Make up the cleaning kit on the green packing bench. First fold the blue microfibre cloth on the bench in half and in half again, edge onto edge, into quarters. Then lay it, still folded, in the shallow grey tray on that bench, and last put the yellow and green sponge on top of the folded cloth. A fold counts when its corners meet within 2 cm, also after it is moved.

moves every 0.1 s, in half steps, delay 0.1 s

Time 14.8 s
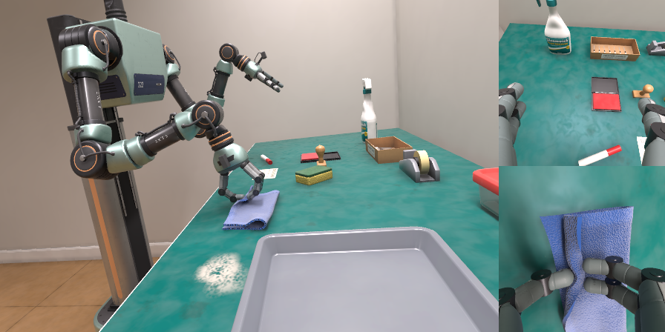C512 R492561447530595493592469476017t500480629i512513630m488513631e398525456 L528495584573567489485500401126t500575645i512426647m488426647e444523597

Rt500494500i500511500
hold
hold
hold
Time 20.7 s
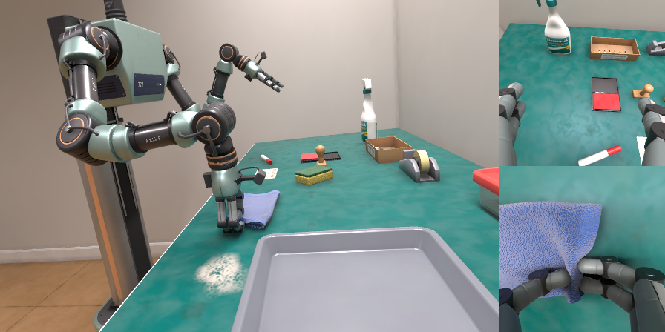C512 R485565416503599515480515403007t500480629i512503631m488504631e407509432 L528495584573567489485500401126t500575645i512426647m488426647e444523597

R498502504t500509498i500496497m500496497
Rt500511496i500494496m500494496
hold
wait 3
R498492504492500503500
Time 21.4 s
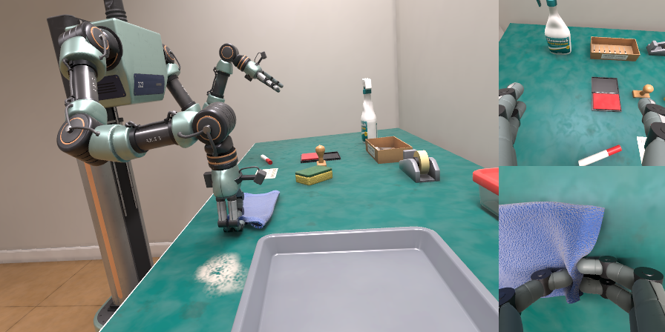C512 R485565416504599515480516403004t500483629i512503631m488504631e408509432 L528495584573567489485500401126t500575645i512426647m488426647e444523597

R500484509483500503500
R501476518473500505500
R502470525469500505500t500509497m500493496
R504464535466500506500
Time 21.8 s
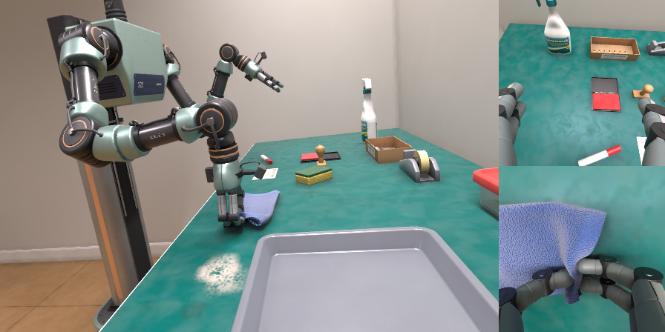C512 R485563417501600505480505402003t500484629i512503631m488504631e408511434 L528495584573567489485500401126t500575645i512426647m488426647e444523597

R507464543464500507500
R512468560464500507500i500493496
R515474577464500507500m500492495
R515484586466500506500
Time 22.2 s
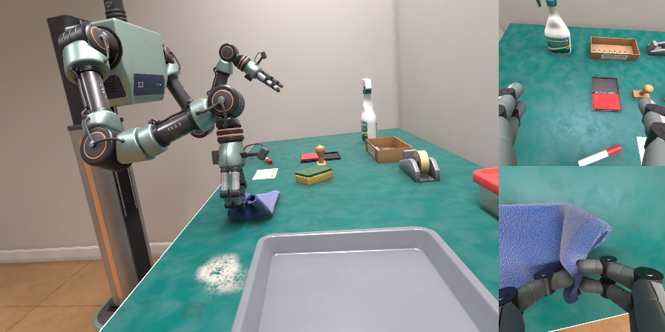C512 R487556425497598481480481404002t500485629i512504632m488504632e413519448 L528494584573567489485500401126t500575645i512426647m488426647e444523597

R515494591469500505500i500492495
R513506583471500506500
R511516571473500505500
R508522554479500503500
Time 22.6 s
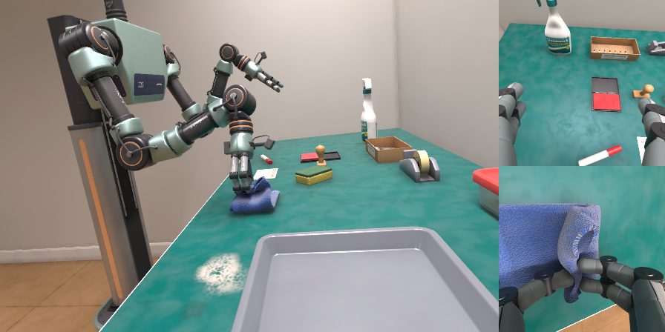C512 R490555442493592460482460410002t500485629i512504632m488504632e420525477 L528495584573567489485500401126t500575645i512426647m488426647e444523597

R507522538486500502500
R502514519
R500504504497500501500
R498498499
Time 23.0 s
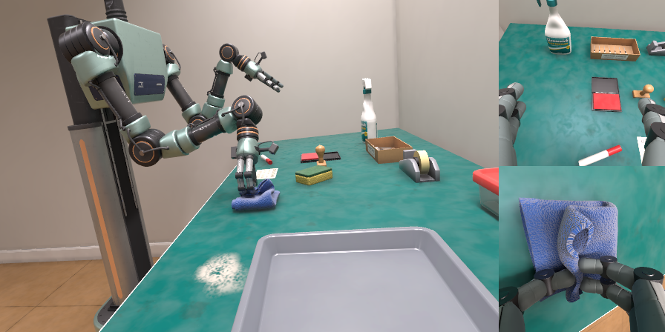C512 R492559451490587451483450415001t500486629i512504632m488504632e421525491 L528495584573567489485500401126t500575645i512426647m488426647e444523597

hold
hold
Ri500493495m500492495
Rt500501499i500501498m500500498
Rt500491501i500516499m500516499
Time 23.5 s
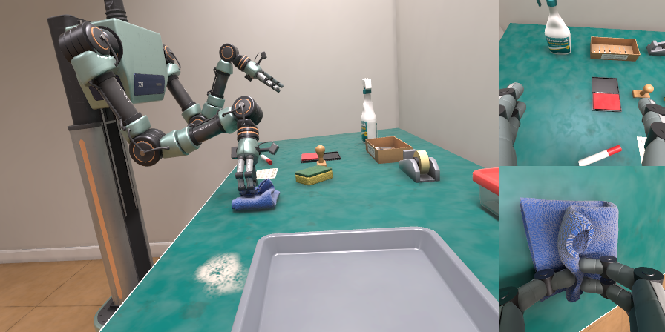C512 R492559451490586451483450415001t500486629i512504632m488504632e421525491 L528495584573567489485500401126t500575645i512426647m488426647e444523597

Rt500482502i500524499m500524499
Rt500481502i500523499m500523499
Rt500489501i500516500m500516499
Ri500508500
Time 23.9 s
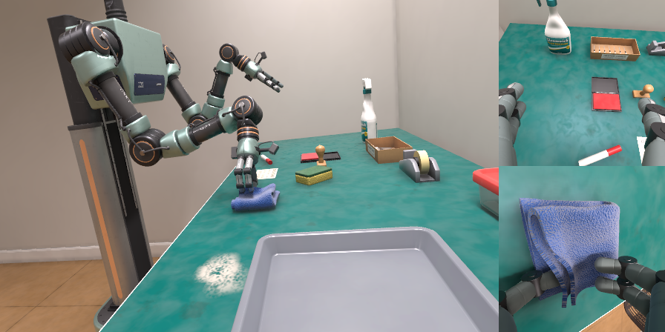C512 R492559451490586451483450415037t500471631i512524631m488524631e421525491 L528495584573567489485500401126t500575645i512426647m488426647e444523597

Rt500498500m500503500
hold
Rt500499499
hold
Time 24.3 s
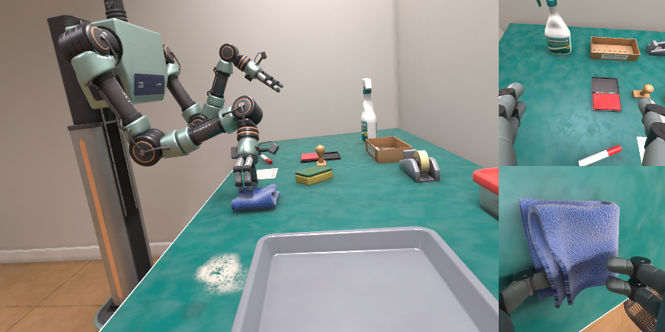C512 R492559451490586451483450415049t500466629i512532631m488532630e421525491 L528495584573567489485500401126t500575645i512426647m488426647e444523597

hold
R498498504503500499500
R501486516513498491500
R503470528528494482500
R501448527534482483500t500501500
R499438517532466488500
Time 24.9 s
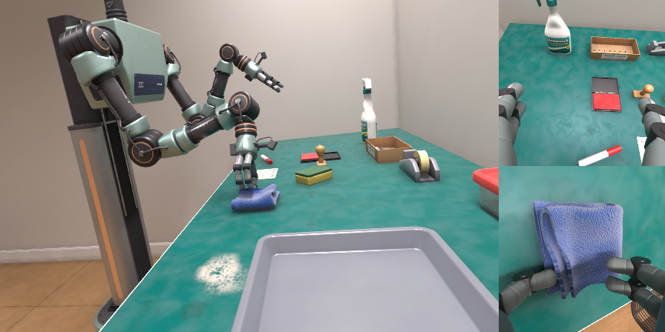C512 R493556454497591459482459411049t500466629i512532631m488532630e419526490 L528495584573567489485500401126t500575645i512426647m488426647e444523597

R498452508522440499500
R499476502511420509500
R500492500502410514500
R500496500498408514500
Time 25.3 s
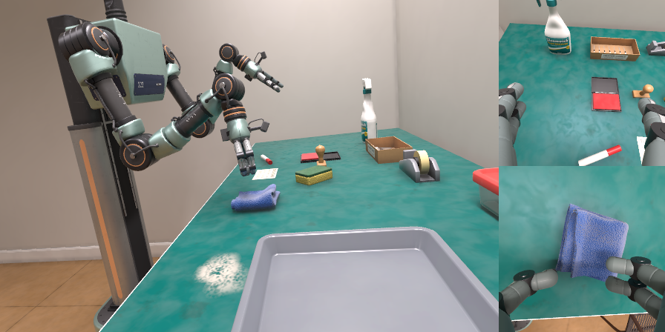C512 R493548457510597476517475405048t500467629i512532631m488532630e417526482 L528495584573567489485500401126t500575645i512426647m488426647e444523597

R500496500496406514500
R500498500496410514500
R500498500493408515500
R500500500493408515500
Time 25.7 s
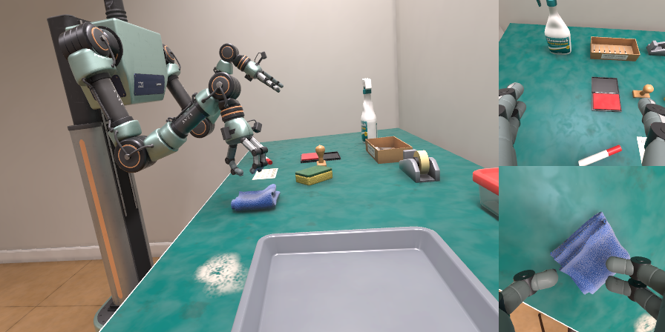C512 R494547457514597482573477435048t500467629i512532631m488532630e416527477 L528495584573567489485500401126t500575645i512426647m488426647e444523597

R500504500491408516500
R500506500490408517500
R502508501488410521500
R502510501485410522500
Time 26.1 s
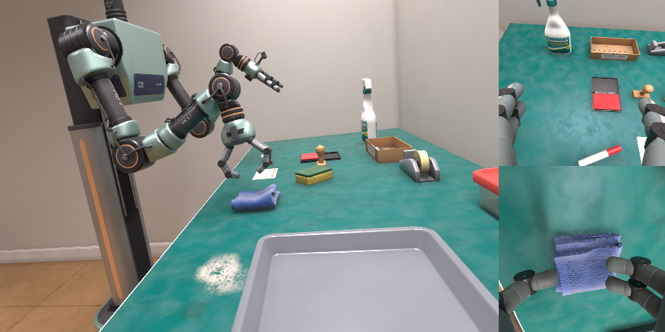C512 R494548457513598485599486495048t500467629i512532631m488532630e416526475 L528495584573567489485500401126t500575645i512426647m488426647e444523597

R501514503485412522500
R499516502486410525500
R500514500488412525500
R502514501490412526500
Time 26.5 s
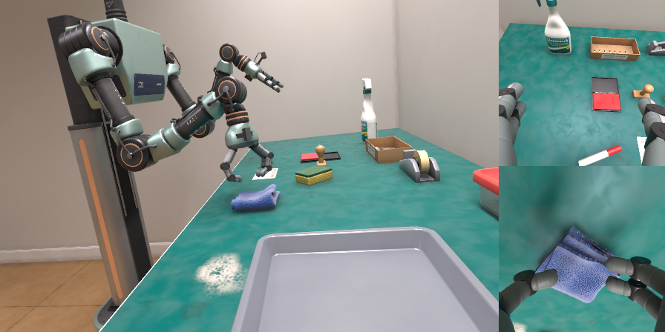C512 R494551457508598482584503554048t500467629i512532631m488532630e418526478 L528495584573567489485500401126t500575645i512426647m488426647e444523597

R502512501491422524500
R502510501492430523500
R499508502494446517500
R499508502498458514500
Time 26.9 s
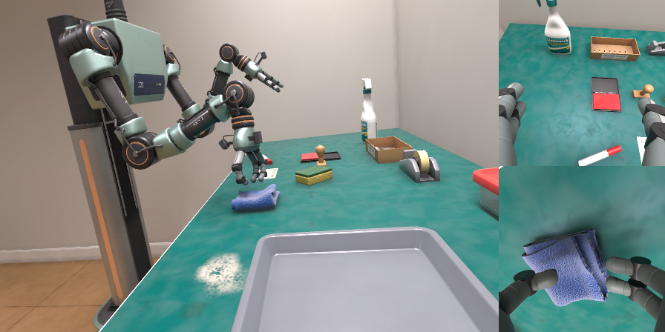C512 R495554457501598479540519589048t500467629i512532631m488532630e421525481 L528495584573567489485500401126t500575645i512426647m488426647e444523597

R497504501498476508500
R498500499
R498498499500498500500
hold
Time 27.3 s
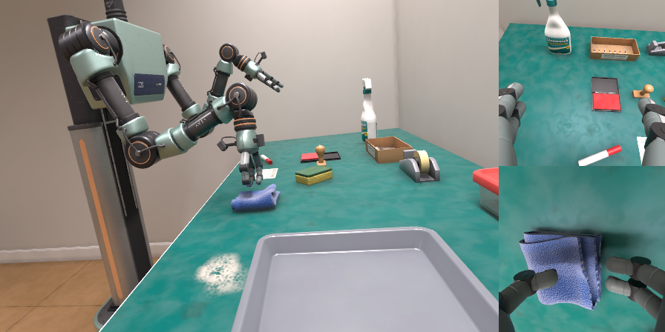C512 R495555457499597477520523595048t500467629i512532631m488532630e421525482 L528495584573567489485500401126t500575645i512426647m488426647e444523597

hold
R496512498499500502500
R495526497501498503500
R493532497501498503500
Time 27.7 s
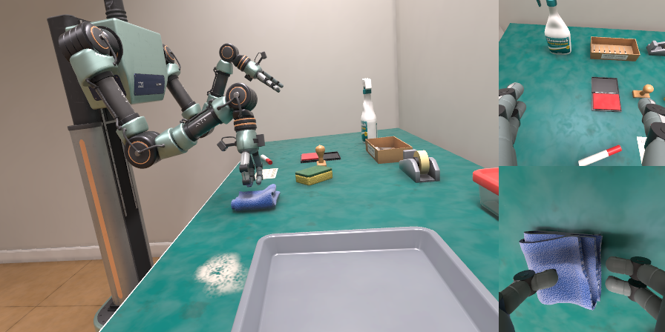C512 R495556457499597477520523595048t500467629i512532631m488532630e421525482 L528495584573567489485500401126t500575645i512426647m488426647e444523597

R495528497501498503500
R494524499
R496516500499498502500
R497508501
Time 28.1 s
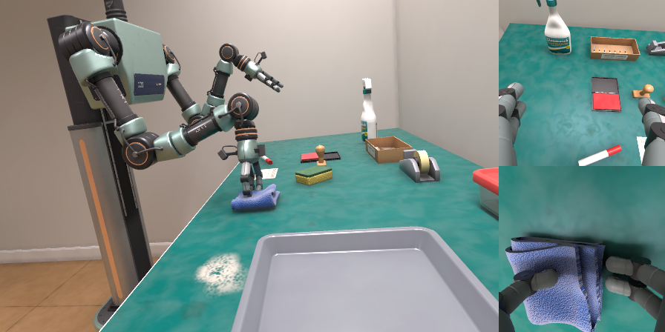C512 R494562456497597478518522596048t500467629i512532631m488532630e420526481 L528495584573567489485500401126t500575645i512426647m488426647e444523597

hold
hold
hold
Rt500504500i500495500m500495500
hold
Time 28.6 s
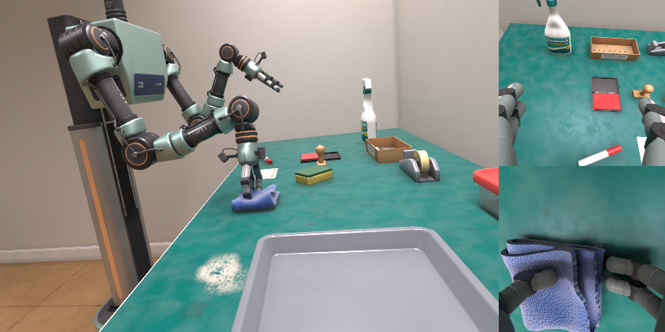C512 R494563456496597477517523596048t500467629i512532631m488532630e419526481 L528495584573567489485500401126t500575645i512426647m488426647e444523597

Ri500495500m500495500
R498500499t500506500i500495500m500495500
R498502499i500495500m500495500
R498504499i500495500m500495500
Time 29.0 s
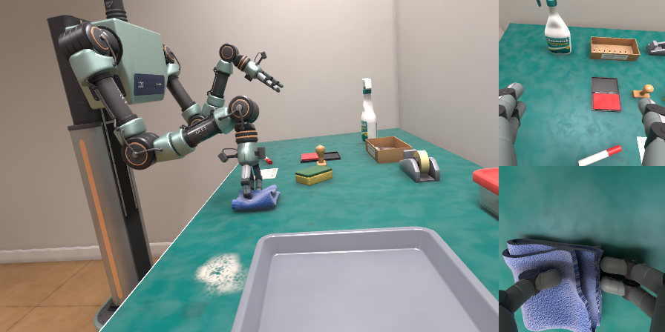C512 R494563456496597477517523596036t500472629i512526631m488525630e419526481 L528495584573567489485500401126t500575645i512426647m488426647e444523597

Rt500503500i500495500m500495500
R498502499t500503500i500495500m500495500
Rt500504500i500495500m500495500
R497502501t500504500i500495500m500495500
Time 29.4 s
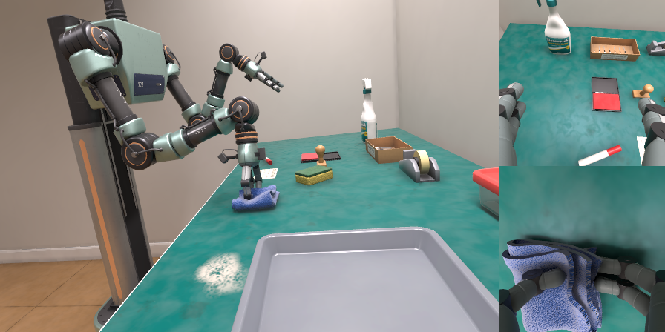C512 R494564456496597477517523596028t500474630i512520631m488520631e419526481 L528495584573567489485500401126t500575645i512426647m488426647e444523597

Rt500499500i500495500m500495500
R499502502502500501500t500499500i500495500m500495500
R499504502i500495500m500495500
Ri500495500m500495500
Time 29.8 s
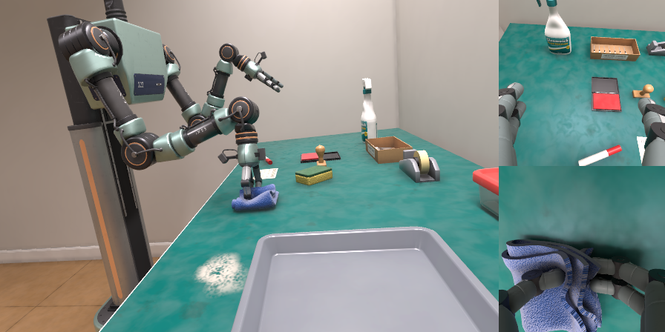C512 R494564456496597478517523596024t500474629i512514631m488515631e419526481 L528495584573567489485500401126t500575645i512426647m488426647e444523597

Ri500495500m500495500
Ri500495500m500494500
Ri500495500m500494499
Ri500495500m500494499
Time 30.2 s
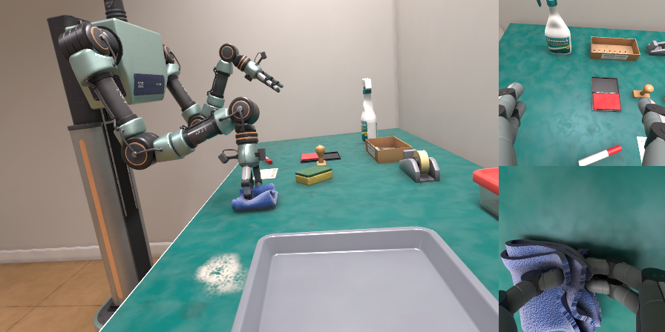C512 R494564456496597478517523596019t500473629i512509631m488510632e419526481 L528495584573567489485500401126t500575645i512426647m488426647e444523597

Ri500495500m500494499
Ri500495500m500494500
Ri500495500m500495500
R498502499t500504500i500498500m500497499
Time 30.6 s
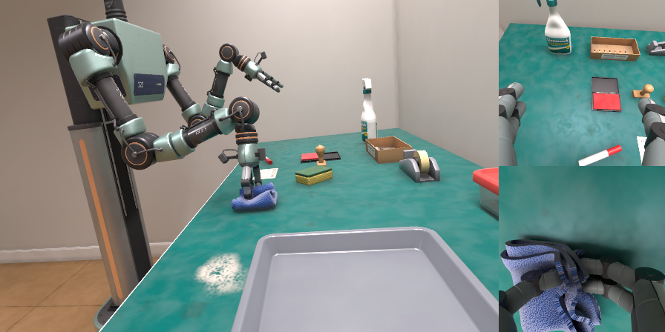C512 R494564456496597478517523596014t500473629i512503631m488505631e419526481 L528495584573567489485500401126t500575645i512426647m488426647e444523597

Rt500510498i500498498m500497497
Rt500514496i500495496m500494496
Rt500515495i500493496m500492496
hold
Rt500513495m500492496
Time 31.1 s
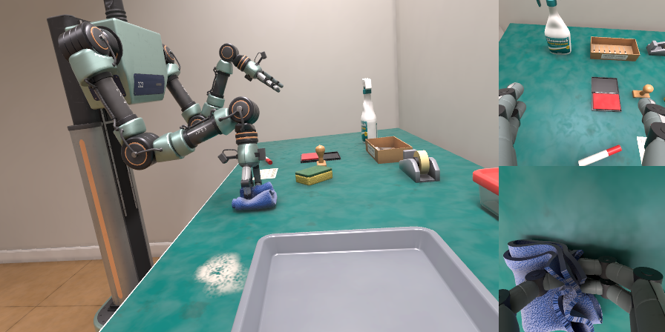C512 R493564456496597477517523596008t500478630i512502630m488504631e419526481 L528495584573567489485500401126t500575645i512426647m488426647e444523597

Ri500493496
Ri500492496m500492495
hold
Rt500513495
R500498500500500500500
R498494499498500499500m500491495
R498488499494500499500
R499478497488500497500t500513494i500491495
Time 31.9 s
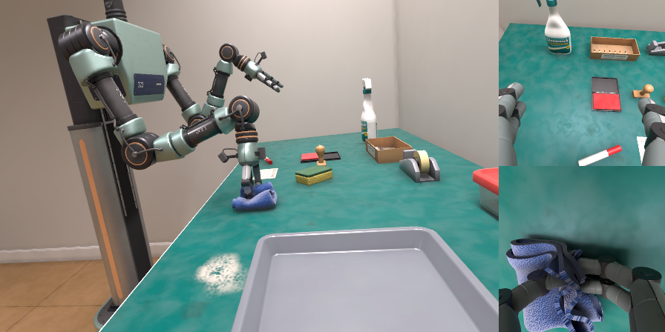C512 R494563456496597477517524596007t500479630i512502631m488504631e420526481 L528495584573567489485500401126t500575645i512426647m488426647e444523597

R500466496486500496500
R498464495486500496500m500491495
R498468495487500499500
R498478495490500498500
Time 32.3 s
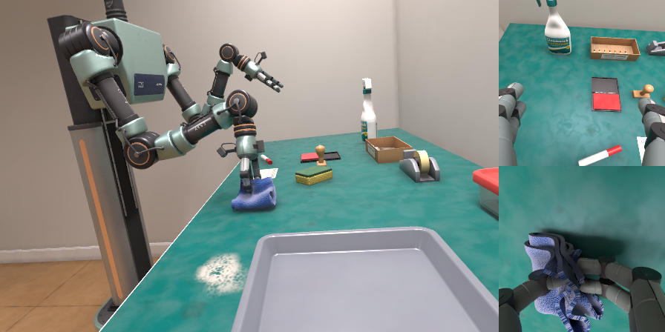C512 R494558455498595469518531593006t500480631i512502631m488503631e420526485 L528495584573567489485500401126t500575645i512426647m488426647e444523597

hold
hold
Rt500513493
hold
hold
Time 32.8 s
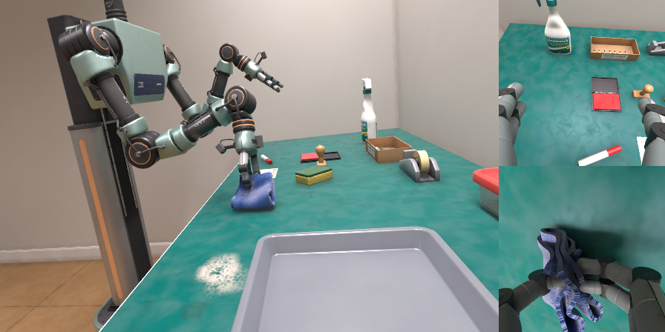C512 R494555454499594465518535592006t500480631i512502631m488503631e420526486 L528495584573567489485500401126t500575645i512426647m488426647e444523597

R502482486494498499500
R506462468486498498500
R510446450479498497500
R511438437474498495500
R514440416469498495500m500491495
